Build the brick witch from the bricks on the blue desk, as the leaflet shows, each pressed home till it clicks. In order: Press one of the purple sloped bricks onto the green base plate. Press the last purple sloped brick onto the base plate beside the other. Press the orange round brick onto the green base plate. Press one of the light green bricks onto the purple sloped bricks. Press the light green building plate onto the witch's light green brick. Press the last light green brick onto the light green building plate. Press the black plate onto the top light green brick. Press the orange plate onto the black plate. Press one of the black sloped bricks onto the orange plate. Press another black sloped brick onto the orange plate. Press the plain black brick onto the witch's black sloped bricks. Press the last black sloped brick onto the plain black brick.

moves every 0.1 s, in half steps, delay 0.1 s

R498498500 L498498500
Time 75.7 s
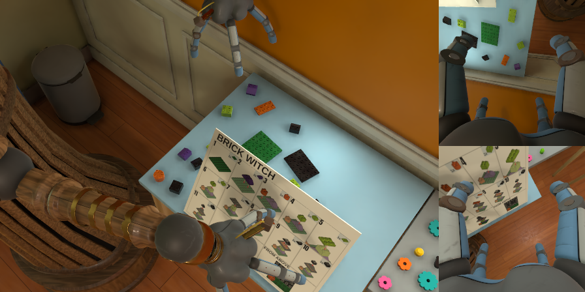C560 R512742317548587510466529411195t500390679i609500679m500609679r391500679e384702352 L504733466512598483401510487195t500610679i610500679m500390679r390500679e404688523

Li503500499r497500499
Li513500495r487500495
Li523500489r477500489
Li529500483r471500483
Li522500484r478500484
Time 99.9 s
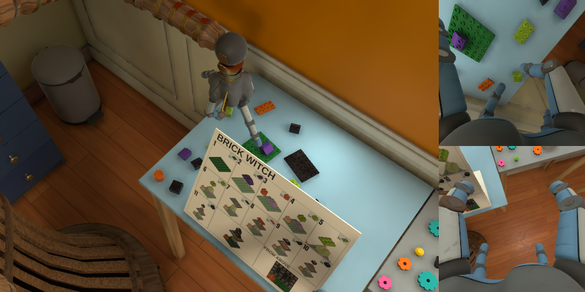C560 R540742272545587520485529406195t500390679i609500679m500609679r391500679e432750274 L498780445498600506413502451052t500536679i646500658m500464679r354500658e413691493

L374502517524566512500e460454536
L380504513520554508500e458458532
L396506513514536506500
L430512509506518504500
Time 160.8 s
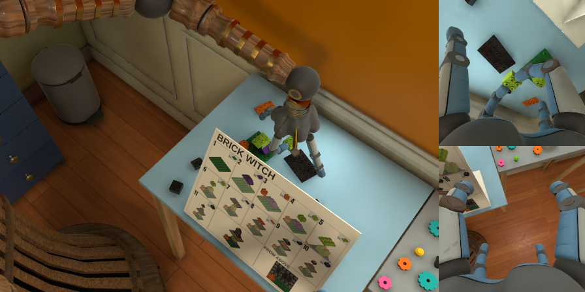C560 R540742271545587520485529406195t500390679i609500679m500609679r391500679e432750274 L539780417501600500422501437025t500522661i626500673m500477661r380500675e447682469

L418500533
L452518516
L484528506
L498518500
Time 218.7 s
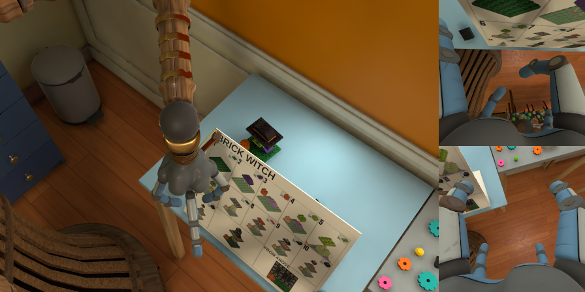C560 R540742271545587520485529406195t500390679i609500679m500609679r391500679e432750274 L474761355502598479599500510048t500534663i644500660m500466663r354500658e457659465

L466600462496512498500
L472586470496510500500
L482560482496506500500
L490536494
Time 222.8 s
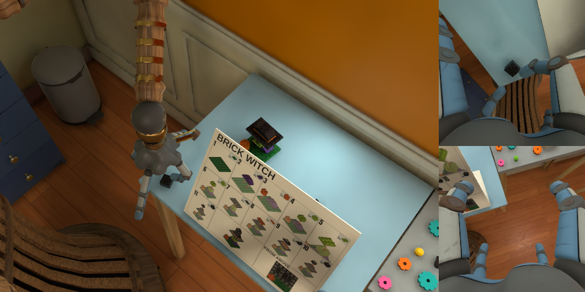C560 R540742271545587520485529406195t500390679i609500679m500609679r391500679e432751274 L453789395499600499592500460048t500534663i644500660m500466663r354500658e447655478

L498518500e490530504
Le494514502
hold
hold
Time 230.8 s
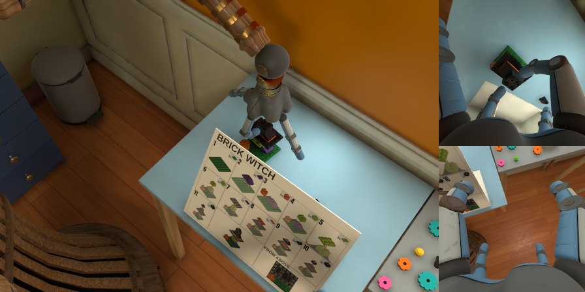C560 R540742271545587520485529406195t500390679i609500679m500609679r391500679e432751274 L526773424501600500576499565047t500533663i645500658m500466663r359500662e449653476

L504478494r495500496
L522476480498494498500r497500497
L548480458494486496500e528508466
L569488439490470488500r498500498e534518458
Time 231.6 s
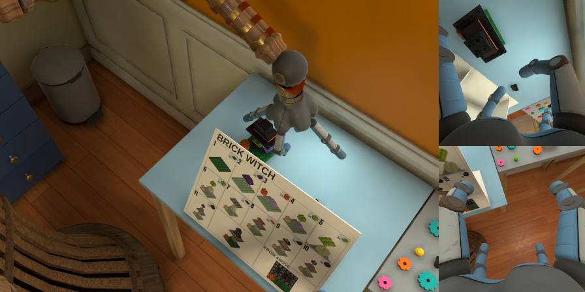C560 R540742271545587520485529406195t500390679i609500679m500609679r391500679e432750274 L548768406520598492541499591047t500533663i645500658m500467663r357500660e456659467

L571500433492444468500r496500496e508602458
R498498500 L583500425494448470500r497500497e531570426
L589500421498464480500
L591498419500486490500r497500497
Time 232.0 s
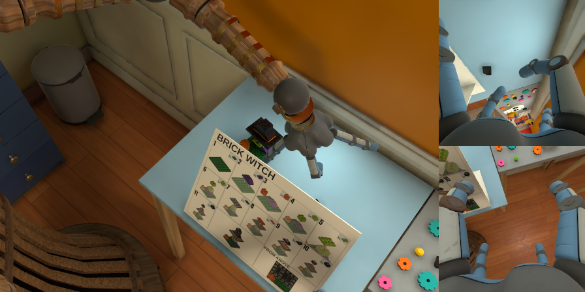C560 R540742271545587519485529406195t500390679i609500679m500609679r391500679e432750274 L564768394540592498505500600047t500534663i645500658m500467663r357500660e459672459

L591496421
L587496425502500496500
L575508437r497500497
L560524449
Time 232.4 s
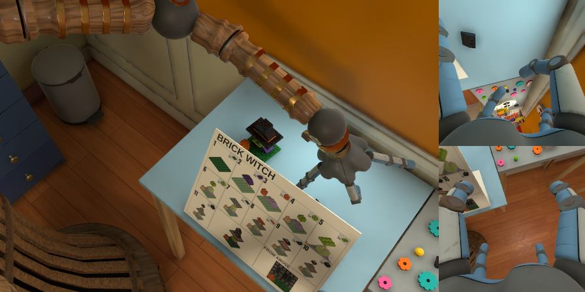C560 R540742271545587520485529406195t500390679i609500679m500609679r391500679e432750274 L586769375542591501498500600047t500534663i645500658m500467663r358500661e471676425

L538530468
L514530488r497500497
L500522500500500496500
Lr497500497
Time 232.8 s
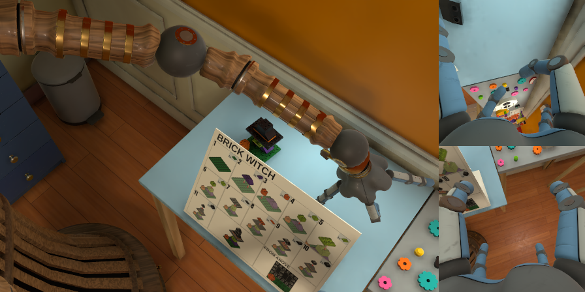C560 R540742271545587520485529406195t500390679i609500679m500609679r391500679e432750274 L594775369543591501498500600047t500534663i645500658m500467663r359500662e473679411

Lr497500497
Lr494500494
Lr493500494
L496498502
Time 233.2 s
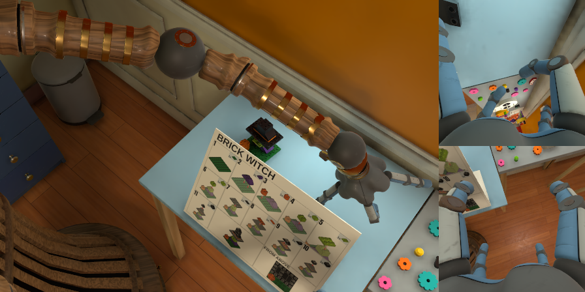C560 R540742271545587520485529406195t500390679i609500679m500609679r391500679e432750274 L594776369544590501498500600047t500534663i645500658m500467663r361500664e472680411

Lr495500496
L494498504r498500498
L492498504r499500499
hold
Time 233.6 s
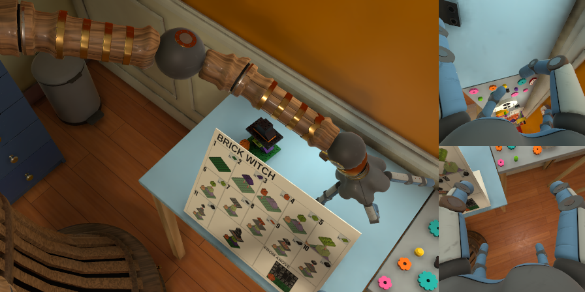C560 R540742271545587520485529406195t500390679i609500679m500609679r391500679e432750274 L594776369544590501498500600047t500534663i645500658m500467663r355500658e472680412

L496496502
hold
L496498500
L494508500
L492518502e500508480
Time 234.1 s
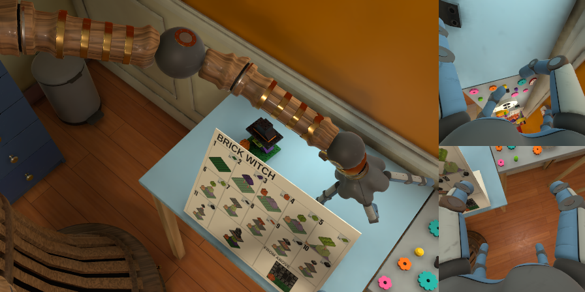C560 R540742271545587520485529406195t500390679i609500679m500609679r391500679e432750274 L593777369544590501498500600047t500534663i645500658m500467663r354500658e472681412

L492524502
L496522502
L494518500
L496512504
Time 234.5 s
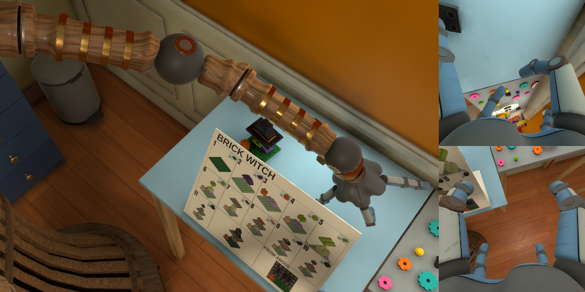C560 R540742271545587520485529406195t500390679i609500679m500609679r391500679e432750274 L593782369544590501498500600047t500534663i645500658m500467663r354500658e472683410

L496504514
L494500528
L496498548
L497498566
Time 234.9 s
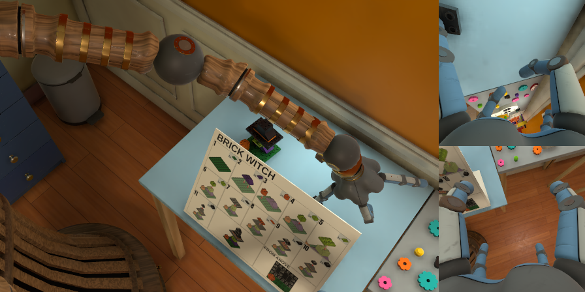C560 R540742271545587520485529406195t500390679i609500679m500609679r391500679e432750274 L593783375543590501498500600047t500534663i646500657m500467663r354500658e471684413

L497498574
L495498576e492500542
L495498574e492500540
L497498576e492504534
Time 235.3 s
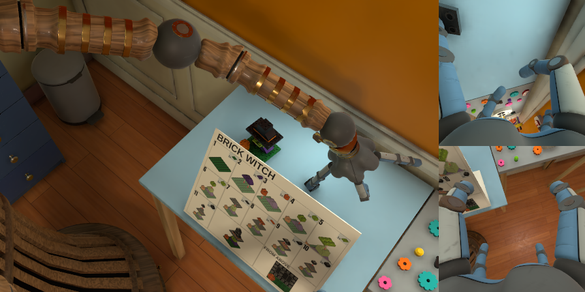C560 R540742271545587520485529406195t500390679i609500679m500609679r391500679e432750274 L593783392543590501498500600047t500534663i646500657m500467663r354500658e469684424

L497498572e490506530
L497498568e492504524
L496498550
L496496532
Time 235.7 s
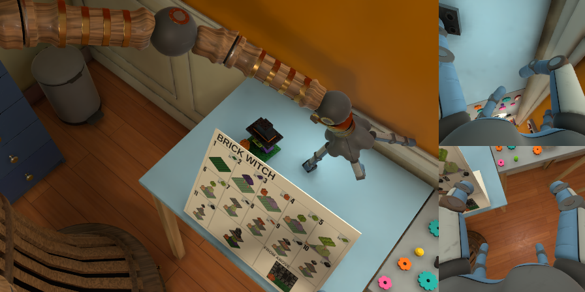C560 R540742271545587520485529406195t500390679i609500679m500609679r391500679e432750274 L593784405543590501498500600047t500534663i646500657m500467663r354500658e467684431

L496490514
L496482504i500499500
L494476500
L482474500i500499500
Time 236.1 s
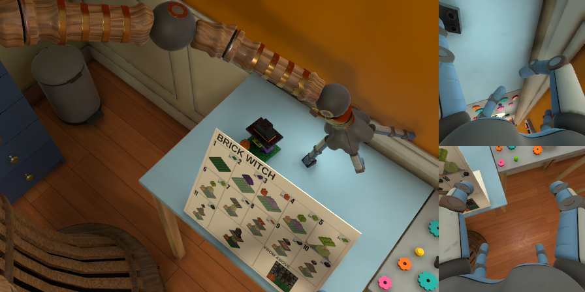C560 R540742271545587520485529406195t500390679i609500679m500609679r391500679e432750274 L592781407544590501498500600047t500534663i646500657m500467663r354500658e466682435

L454476504500494504500i500501500
L426482505498486512500i500501500
L408490507496470526500e492484530
L402498509492456540500e506488498
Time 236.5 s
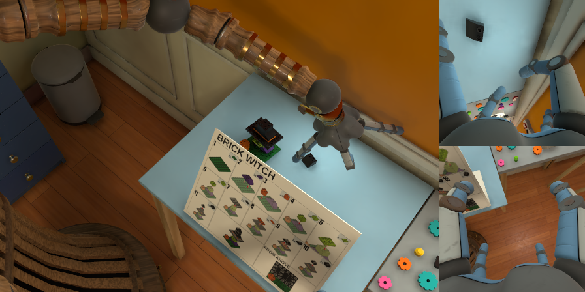C560 R540742271545587520485529406195t500390679i609500679m500609679r391500679e432751274 L578777408535594505486500599047t500534663i646500657m500467663r354500658e463679447

L406514507486448546500e510504478
L416534505484450544500e510524464
L448558502488462534500e513536438
L480570502490476522500e517540418
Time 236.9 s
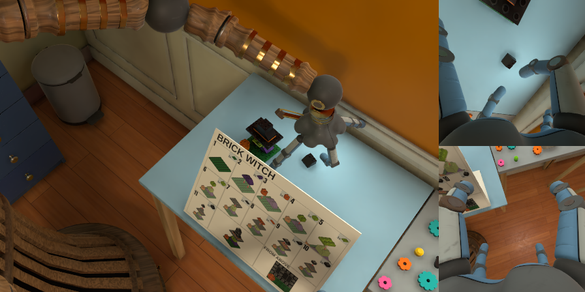C560 R540742271545587520485529406195t500390679i609500679m500609679r391500679e432751274 L562782410507600503455501589047t500534663i646500657m500467663r354500658e463680446

L492558500
L494532500
L496512500502500500500
hold
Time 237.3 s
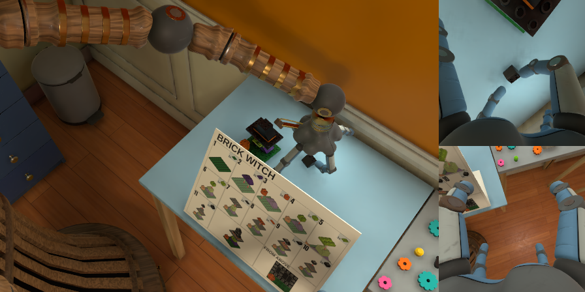C560 R540742271545587520485529406195t500390679i609500679m500609679r391500679e432750274 L560794410500600500449500586047t500534663i646500657m500467663r354500658e465687436

hold
L496500502m500501500
L496506502t500496500m500505500
L496514502500502500500m500505500
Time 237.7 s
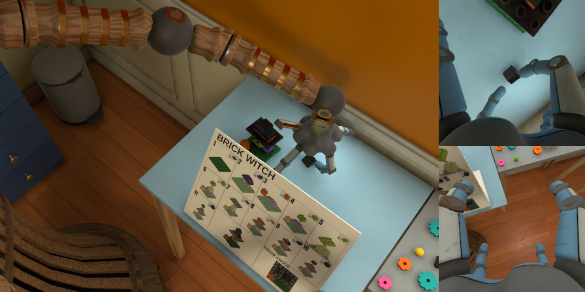C560 R540742271545587520485529406195t500390679i609500679m500609679r391500679e432750274 L560794410500600500449500586047t500533663i646500657m500467663r354500658e465687435

L496518500m500505500
L496518498m500505500
L498510500t500494500m500505500
L498502502m500505500
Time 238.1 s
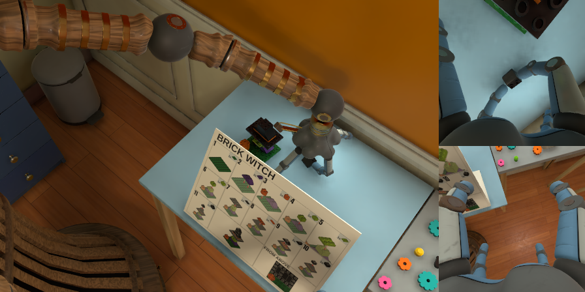C560 R540742271545587520485529406195t500390679i609500679m500609679r391500679e432750274 L560798409500600500449500586034t500528663i646500657m500474663r354500658e465689431

L496500502t500495500m500505500
Lt500500499m500502500
Lt500494496i497500503m500509494r502500502
L496496500t500488492i493500506m500518486r506500505
L496488500t500483488i493500506m500524480r507500506
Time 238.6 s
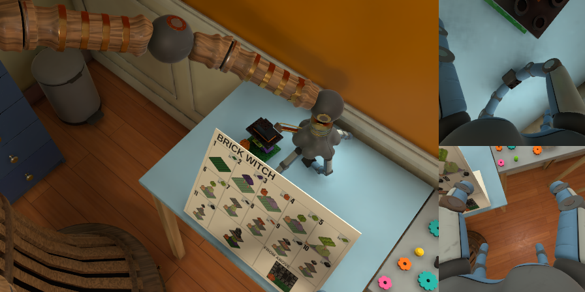C560 R540742271545587520485529406195t500390679i609500679m500609679r391500679e432750274 L560799410500600500449500586027t500525662i646500658m500477663r354500658e465689431

L496474502i492500506m500523482r508500506
L496452502498494500500i492500506m500524482r508500506
L496432500498482500500i492500506r508500506e504468528
L496420500500462500500i492500505r508500505e504460530
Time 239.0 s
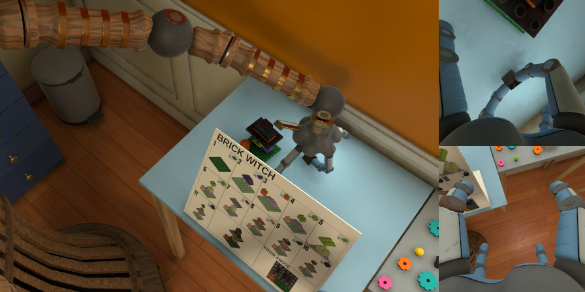C560 R540742271545587520485529406195t500390679i609500679m500609679r391500679e432750274 L560791410500600500446500584025t500523662i635500667m500478662r365500666e465685438

L496414500500444500500t500485489i492500505r508500505e502466528
L492416502498430500500i493500504r508500505e492494526
L490420504498422500500i493500504r508500505e492502520
L476436510498420502500e484498530
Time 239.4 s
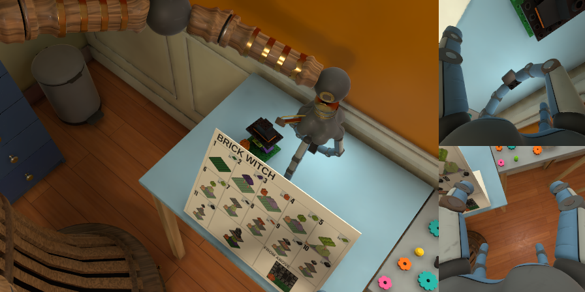C560 R540742271545587520485529406195t500390679i609500679m500609679r391500679e432751274 L560775410501600500419501559025t500523662i626500672m500478662r374500672e463681445

L460448518500422502500i495500502e478498542
L446462524500422502500e468506552
L436480527498422500500i496500502e460518556
L430494531498422500500i496500502e452528554
